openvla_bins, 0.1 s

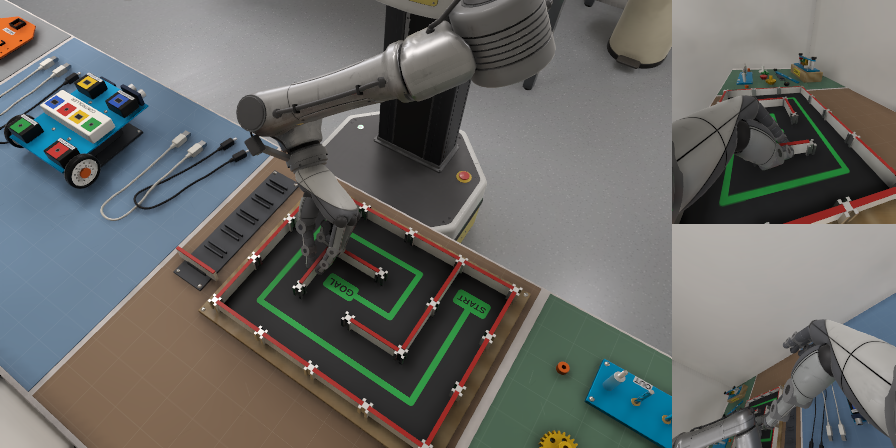R -367 -393 759, 71 66 -24, -70 65 -30, 104, tips 9 -10 133, 25 112 135, 7 113 135, -11 113 131. L -32 60 814, -23 92 32, -83 -36 42, 0, tips 18 -46 133, 17 -61 135, 7 -49 68, -12 -46 60. Base. Camera 739, -2 -56 -82

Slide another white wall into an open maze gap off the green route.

128 128 128 128 128 128 255 128 128 128 128 128 128 128 128 128 128 128 128 128 129 130 132 131 126 0 128 128 128 128 128 128 128 128 128 128 128 128 128 128 128
